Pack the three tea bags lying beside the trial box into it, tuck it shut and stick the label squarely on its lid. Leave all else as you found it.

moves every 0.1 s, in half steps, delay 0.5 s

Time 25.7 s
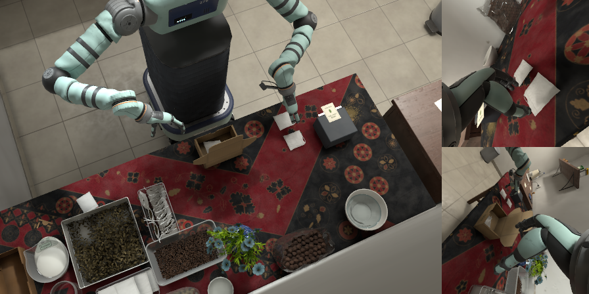C570 R465844386514594469598491516081t513490603i518589604m503590605e374826424 L579887424521598504463504593050t513492605i518430606m503429605e592859511

L500508500t500497500i500505500m500505500
L500518500m500505500
L500518503t500496500i500505500m500505500
L500514503i500505500m500505500
L501506502t500496500i500506500m500505500
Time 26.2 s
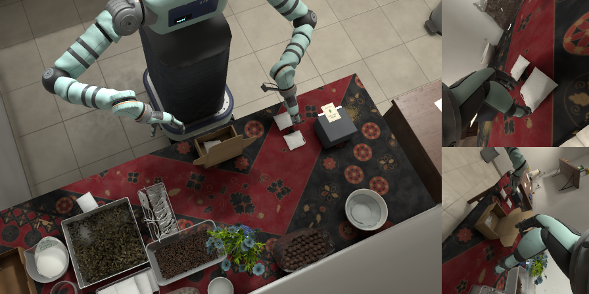C570 R465844386514594469598491516081t513490603i518589604m503590605e374826424 L580890424521598504463504593050t513492605i518430606m503429605e592859512

L500504503i500506500m500505500
Lt500495500i500506500m500506500
L501502502500500500500t500495500i500506500m500505500
Lt501494500i500506500m500506500
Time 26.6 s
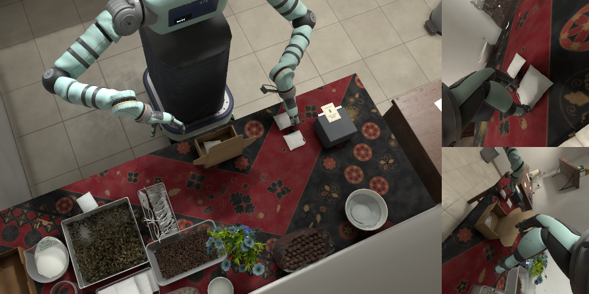C570 R465844386514594469598491516081t513490603i518589604m503590605e374826424 L580894424521598504463504593040t513489605i518436606m503436605e591860513

Lt501493500i500507500m500506500
Lt501492500i500507500m500506500
Lt501492499i500506499m500506499
Lt501492500m500504500
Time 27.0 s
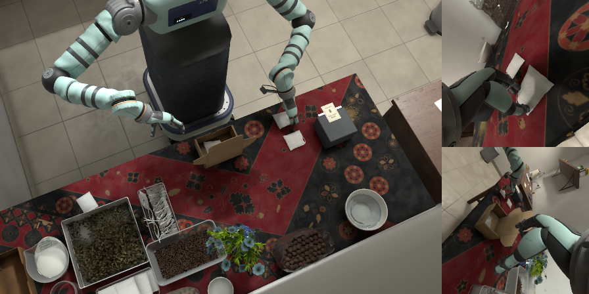C570 R465844386514594469598491516081t513490603i518589604m503590605e374826424 L580894424521598504463504593032t512488605i518443606m503442606e591860513

L501502504t500493500
Lt500494500
Lt500492499
Lt501494498i500502499m500502499
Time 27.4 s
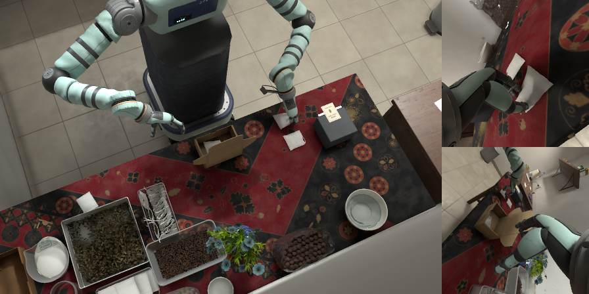C570 R465844386514594469598491516081t513490603i518589604m503590605e374826424 L580894424521598504463504593020t512482605i518448607m503450606e591860512

Lt501491497i499505498m500504498
Lt502488496i499508497m500505498
hold
L500496503t501493498i500505499
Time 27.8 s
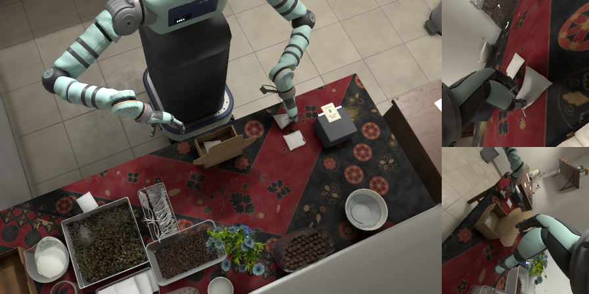C570 R465844386514594469598491516081t513490603i518589604m503590605e374826424 L580894424521598504463504593011t512476605i518452605m503452606e591860513

L500490503t501495499i500503500m501501500
L500480503t501498500i500502500
L497460500t500500501i500501500
L493442498t500499500m500501500
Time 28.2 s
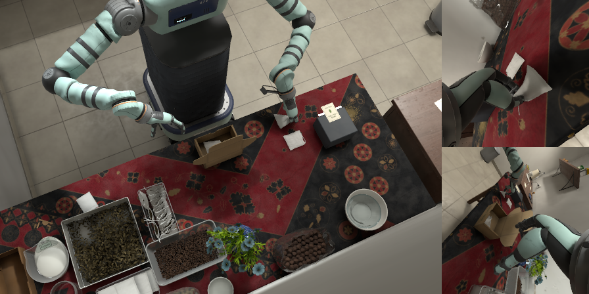C570 R465844386514594469598491516081t513490603i518589604m503590605e374826424 L580894424521598504463504593000t512468603i517455604m503456604e591860513

L486420496
L478406492i500502499m500501500e504480455
L452418480496500498500e490488438
L426442468492500496500
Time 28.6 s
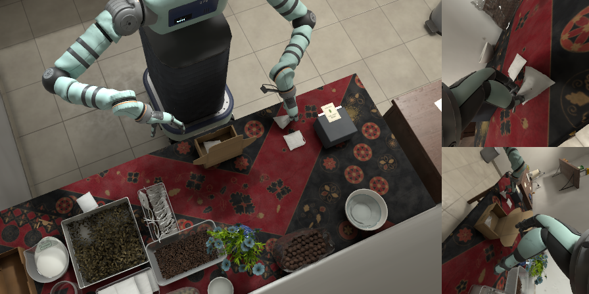C570 R465844386514594469598491516081t513490603i518589604m503590605e374826424 L580891424521598504463504593000t513468603i517455605m504456605e591860512

L407468458490502495500i500501500
L397488456488502495500
L395496456488502495500
L395496456488502495500e433506436
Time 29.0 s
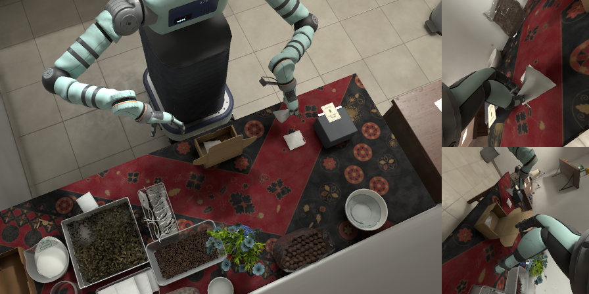C570 R465844386514594469598491516081t513490603i518589604m503590605e374826424 L576874422521598503463505593000t513469604i518456605m504456605e592857506

L395496456486502496500e434498440
L396498457486502496500e434494443
L403500459489502496500e435490448
L412504461490502498500t500497499i500502499e440486454
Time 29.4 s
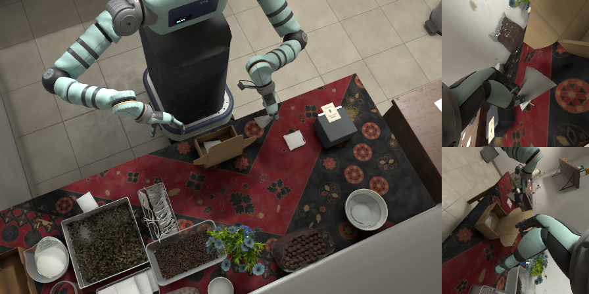C570 R465844386514594469598491516081t513490603i518589604m503590605e374826424 L554869412525597495465514592000t513469604i518456605m504457605e581860490

L433508470e454486468
L456510482e469488479
L479506494
hold
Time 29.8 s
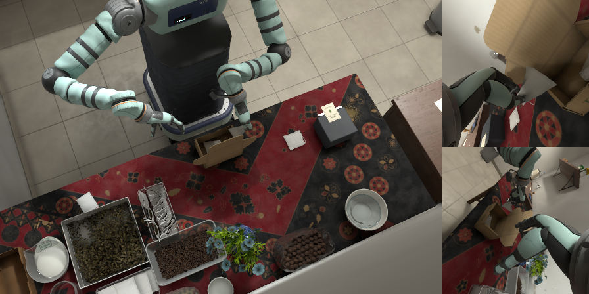C570 R465844386514594469598491516081t513490603i518589604m503590605e374826424 L531869402529595486466524591000t513469604i518456605m504457605e565860476

Lt501498500
hold
hold
hold
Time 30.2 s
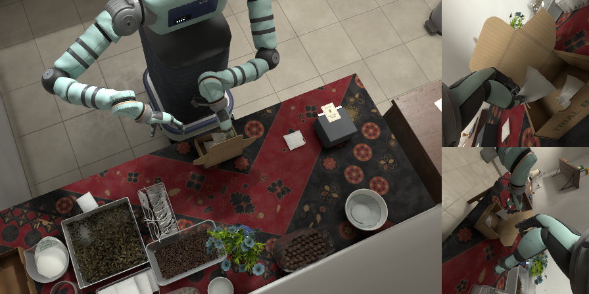C570 R465844386514594469598491516081t513490603i518589604m503590605e374826424 L517871395529594483467527591000t512468604i518456605m504457605e554858469

Lm500501500
hold
hold
L501496502499500498500
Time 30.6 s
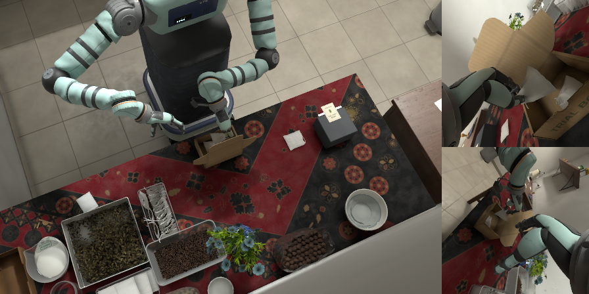C570 R465844386514594469598491516081t513490603i518589604m503590605e374826424 L517871395529594483467527591000t513468604i518456605m504457605e553858469

hold
L501504502
L502522499
L503538497
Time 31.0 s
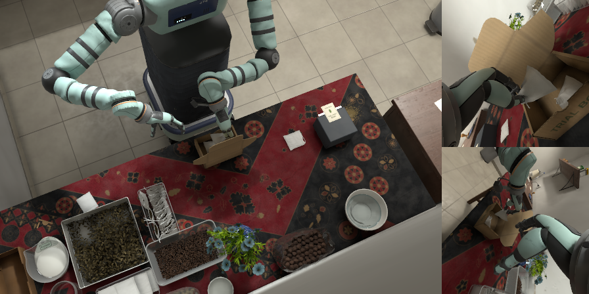C570 R465844386514594469598491516081t513490603i518589604m503590605e374826424 L517871395529594483467527591000t513468604i518456605m504458605e553858469

L505550496
L505554493
L505546496e509496498
L503534497
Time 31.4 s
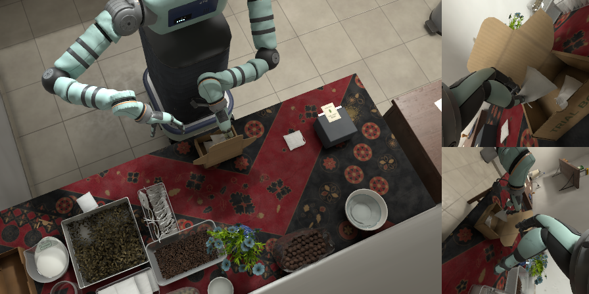C570 R465844386514594469598491516081t513490603i518589604m503590605e374826424 L518872395530594483467527590000t513468604i518456605m504458605e553858469

L503526497
L503520500
L501510502
hold
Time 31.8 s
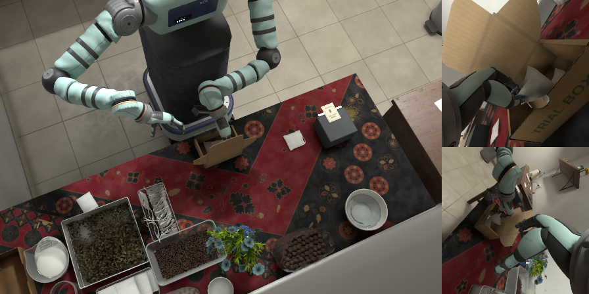C570 R465844386514594469598491516081t513490603i518589604m503590605e374826424 L518884393530594483467527590000t513468604i518456605m504458605e555859470

hold
hold
hold
hold
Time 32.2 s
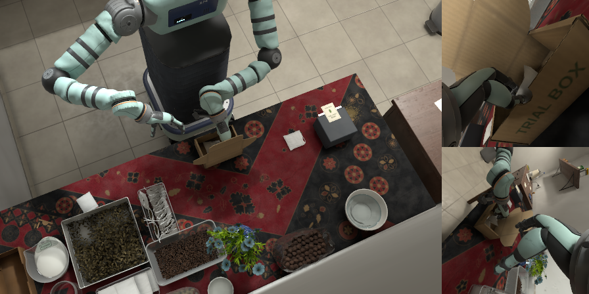C570 R465844386514594469598491516081t513490603i518589604m503590605e374826424 L519890393530594483467527590000t513468604i518456605m504458605e556859470

hold
hold
hold
hold
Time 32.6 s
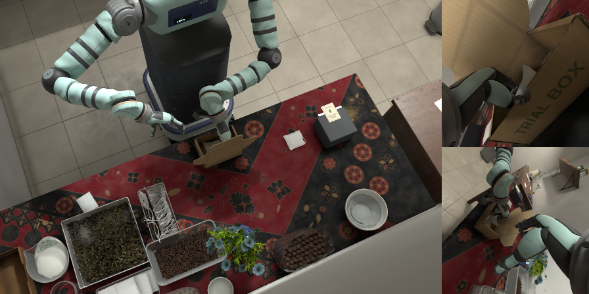C570 R465844386514594469598491516081t513490603i518589604m503590605e374826424 L519890392530594483467527590000t512468604i518456605m504458605e556859470

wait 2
L501496504i500501500m500499500
L501494504t500506501i500493502m499491502
Lt500518501i500480502m499479502
L501492504t500523500i500475500m500479500
